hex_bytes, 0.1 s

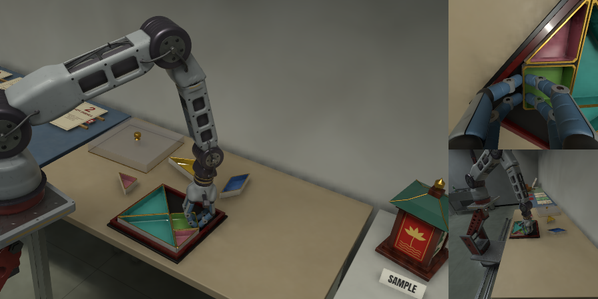R 2 993 1230, -7 100 -1, -97 -7 -22, 1, tips 18 -8 146, 18 10 147, -18 9 147, -18 -8 147. Base. Camera 1027, 5 51 86, 100 -9 0

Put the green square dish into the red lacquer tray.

800800800800800800F068007D88038008247FE8008237FD8007D77FD800800800
